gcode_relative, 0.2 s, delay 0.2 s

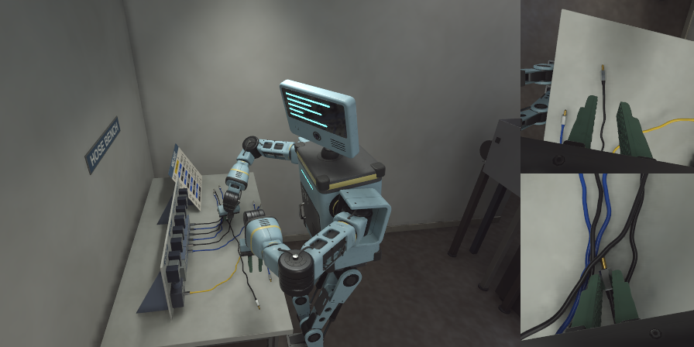R 428 -357 26, 11 -44 -89, -97 -23 -1, 14. L 351 191 192, 1 16 -99, 100 -3 0, 25. Base. Camera 480 1045 1085, -15 -86 -49, -99 16 1

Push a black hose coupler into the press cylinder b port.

T1 G91 G1 X9.9 Y11.1 Z46.2 A-0.5 B-0.4 C11.0 S0.0
